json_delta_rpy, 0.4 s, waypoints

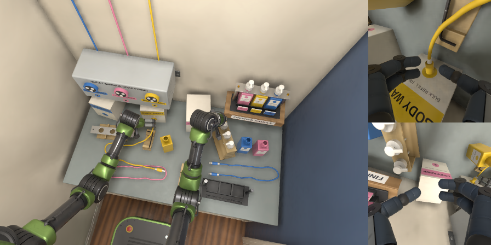R 703 -278 1080, 21 11 -97, -48 88 0, 28, tips 0 -23 129, 12 22 131, -12 22 131. L 725 42 869, 32 -50 -80, -3 84 -54, 28, tips 0 24 130, 12 -22 131, -12 -22 130. Base. Camera 251 -248 2173, 37 8 -93, 19 -98 -1

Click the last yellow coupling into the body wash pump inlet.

{"right": {"position": {"x": -0.1, "y": 0.1, "z": 0.1}, "rotation": {"roll": -0.1, "pitch": 0.0, "yaw": 0.0}, "thumb": {"thumb_x": 0.0, "thumb_y": -0.2, "thumb_z": 0.1}, "index": {"index_x": 0.0, "index_y": 0.3, "index_z": 0.1}, "middle": {"middle_x": 0.0, "middle_y": 0.3, "middle_z": 0.1}}, "left": {"position": {"x": -63.3, "y": -11.4, "z": 10.6}, "rotation": {"roll": 7.6, "pitch": -4.3, "yaw": -26.5}, "grip": 0.23, "thumb": {"thumb_x": 0.0, "thumb_y": 0.6, "thumb_z": 0.0}, "index": {"index_x": 0.0, "index_y": 0.3, "index_z": -0.1}, "middle": {"middle_x": 0.0, "middle_y": -0.5, "middle_z": 0.5}}, "base": {"forward": 0.1, "left": 0.1, "turn_left": 0.0}}
